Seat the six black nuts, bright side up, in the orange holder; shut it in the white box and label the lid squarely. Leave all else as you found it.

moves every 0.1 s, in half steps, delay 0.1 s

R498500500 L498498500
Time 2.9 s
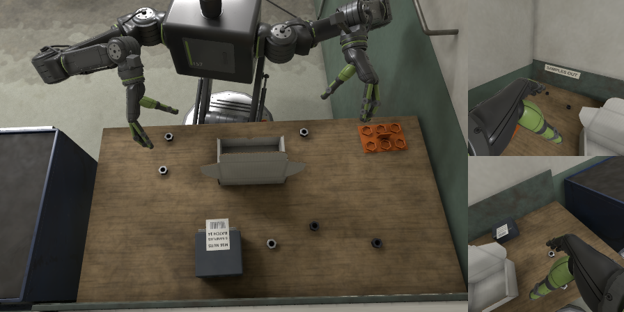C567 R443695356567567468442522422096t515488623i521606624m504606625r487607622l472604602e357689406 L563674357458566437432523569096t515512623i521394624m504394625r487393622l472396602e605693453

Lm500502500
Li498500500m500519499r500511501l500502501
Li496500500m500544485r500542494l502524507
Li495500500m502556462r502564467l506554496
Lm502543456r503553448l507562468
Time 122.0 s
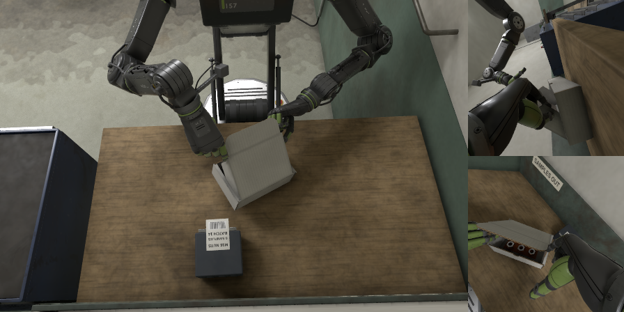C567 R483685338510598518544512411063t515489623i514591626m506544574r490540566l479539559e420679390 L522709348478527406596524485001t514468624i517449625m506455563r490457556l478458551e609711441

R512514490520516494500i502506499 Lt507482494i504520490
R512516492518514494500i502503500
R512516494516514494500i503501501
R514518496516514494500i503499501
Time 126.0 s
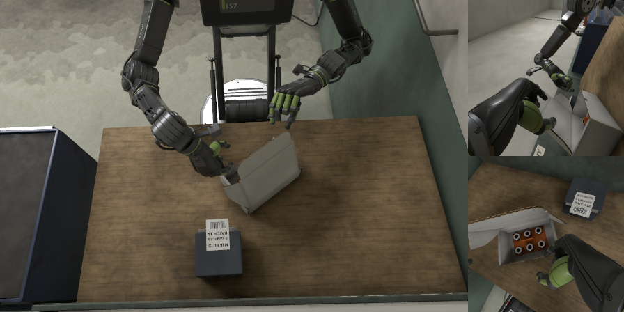C567 R489700336548571551517550415021t515522624i515571625m506544574r490540566l479539559e425687391 L525691356469549418572568512026t515482624i515425625m506456574r490460565l479461559e597722448

R500508496478480496500t500502500i500497500m500501500r501500500l501500500 L524462496510494526500
R500508496478480496500t500506499i500494499m500501499r500500499l501500499 L514476498504496514500t500499500i500501500
R502508496478480494500t500499501i500502501m500500502r500500501l500500501
R502508498478480494500t500498501i500503501l500500501
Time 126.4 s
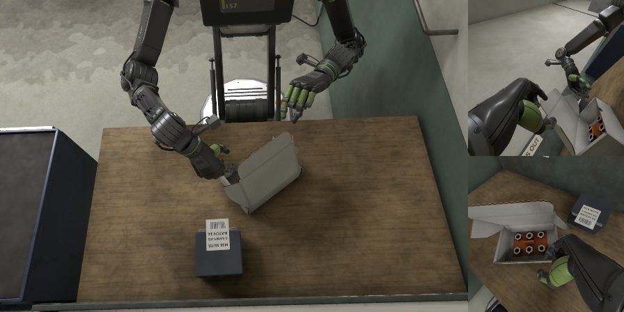C567 R490703334543578546532534412013t515527624i516566625m506544573r490540565l479539559e424689393 L530684355462549421557579522026t515482624i515425625m506456574r490460566l479461559e593725448

R500508498478480496500r500500501
R500508496478480496500 L500498502
R502510496478480496500t500499500i499501500
R502508496478480496500
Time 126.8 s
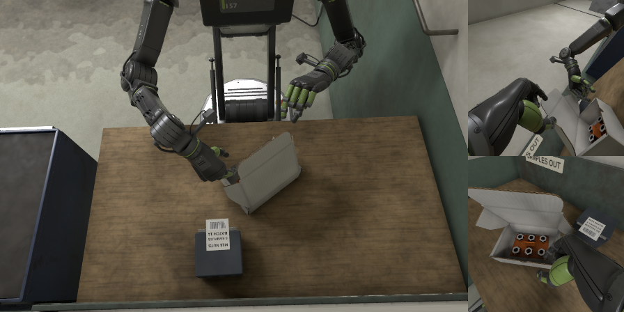C567 R490705333540583538546518413016t515525625i516569626m506543574r490540566l479539560e423692395 L530683355462549421557579522025t515481624i515425625m506456574r490460566l479461559e593725448

R502508498478480496500
R500506498482484496500
R500504498488488498500
R498502500494494498500
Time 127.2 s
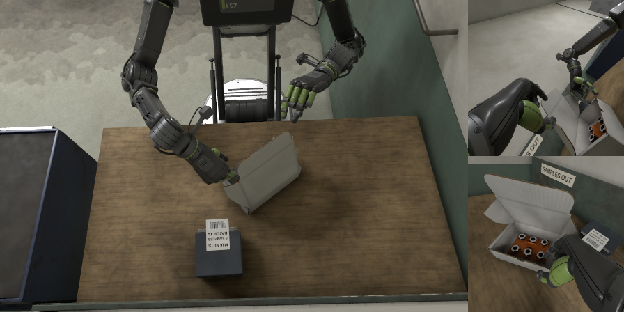C567 R490707332538588530558503419017t515525624i515569626m506543574r490540566l479539560e422694396 L530683355463549421557579522025t515481624i515425625m506456574r490460566l479461559e593725448

R500500502
hold
hold
R500504502t500502500i500497500
R502510500t500507499i501493499m500500499r500500499l500500499
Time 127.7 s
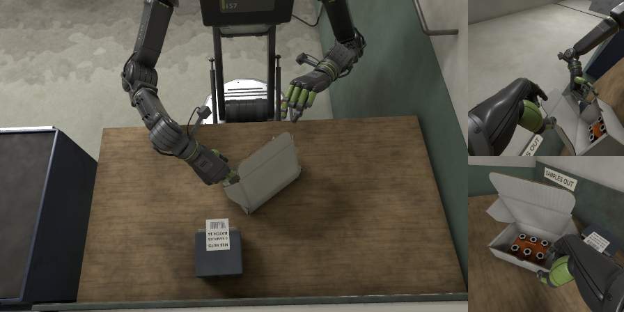C567 R490708331538588529560500420017t515525624i515569626m506543574r490540566l479539560e422695397 L530683355463549421557579522025t515481624i515425625m506456574r490460566l479461559e593725448

R502518500t500502500i500498500m500501500r500500501l501500500
R502522500t500506499i500494499m500500499r500500499l500500499
R500520502t500503500i500497500m500500501r500500501l500500501
R500516502i500495500
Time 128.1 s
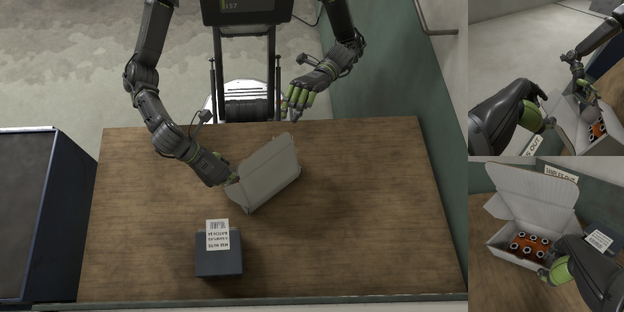C567 R490712331538588529560500420011t515529624i515565625m506544574r490540566l479539559e422696397 L530683355463549421557579522025t515481624i515425625m506456574r490460566l479461559e593725448

R498512502t500502501i500497501
R500506502t499503500i500496500
Rt500504500i501495500
R500500502t500505500i501494500
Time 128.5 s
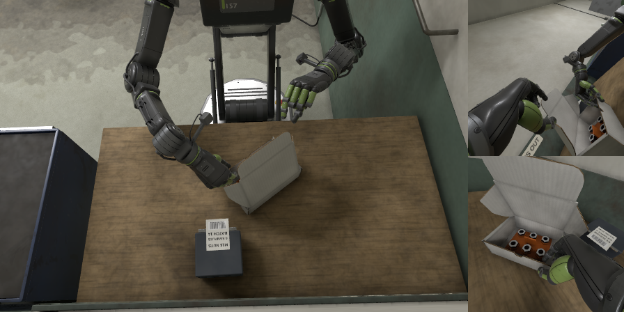C567 R490715331538588529560500420004t515533624i516560626m506543575r490540567l478539560e422698398 L530683355463549421557579522025t515481624i515425625m506456574r490460566l479461559e593725448

Rt500504500i501495500
Rt500499500i501494500
Rt500502499i500497499m500500499r500500499l500500499
Rt501507497i501494497m500500497r500500498l500500498
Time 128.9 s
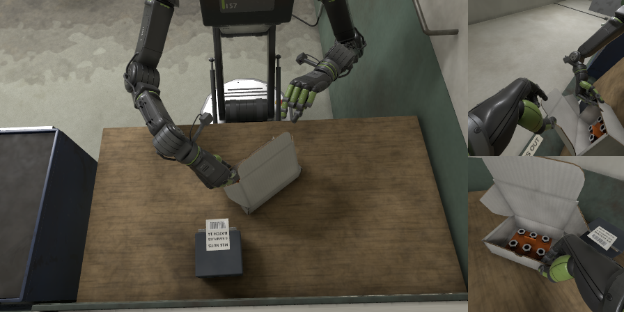C567 R490715331538588529560500420000t515536625i517554626m506543575r490540567l478539560e423698398 L530683355463549421557579522025t515481624i515425625m506456574r490460566l479461559e593725448

Rt501513496i502489495r500500497l501500497
Rm500500497r500500497
R498496506500502500500m500500497r500500497l501501497
R498496514498508500500m500500497r500500497
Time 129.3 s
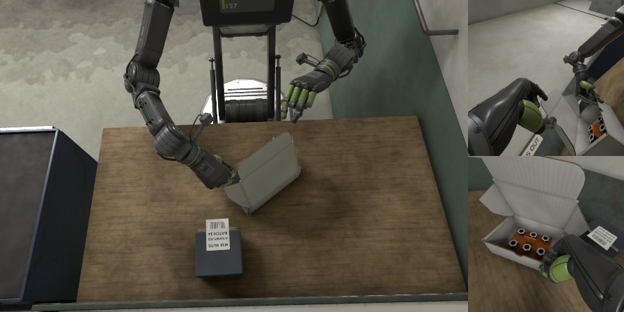C567 R490715331538588529560500420000t515538624i518551625m506543572r490540564l479539557e423698398 L530683355463549421557579522025t515481624i515425625m506456574r490460566l479461559e593725448

R496496520498512500500m500500497r500500497l501500498
R494498524500516500500m500500497r500500497l500500498
R494498526500518500500
R494498528500520500500t501509497m500500497r500501497l500500498
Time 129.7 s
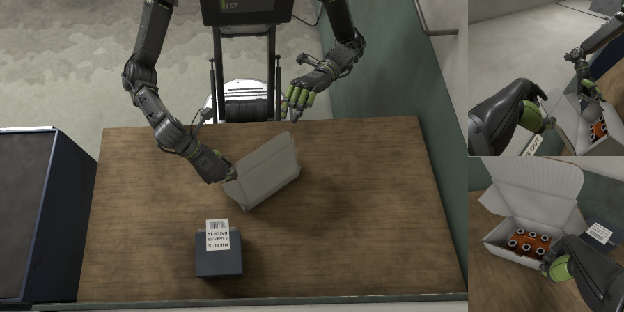C567 R490715334540588525553500415000t515539624i518552625m506544568r490540560l479540555e419701402 L530683355463549421557579522025t515481624i515425625m506456574r490460566l479461559e593725448

R496496528500518500500
R496496528500518500500m500500497l500501498
R498498528500518500500
R498498528500518500500m500501498r499501499
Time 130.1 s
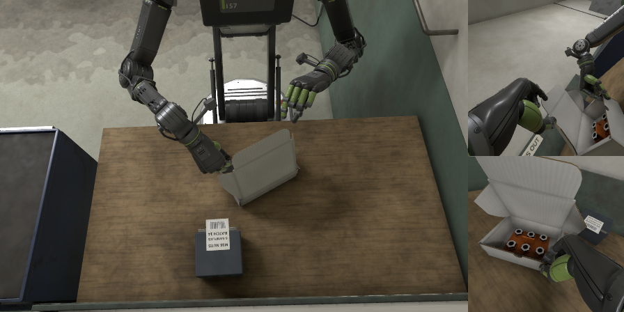C567 R489715339543588519541500409000t515539624i518552625m506544565r490541558l479540553e415704407 L530683355463549421557579522025t515481624i515425625m506456574r490460566l479461559e593725448

R498496528498518500500
R500496528498518500500m500501499l500501499
R502496526500518500500r500501499
R502496526500518500500
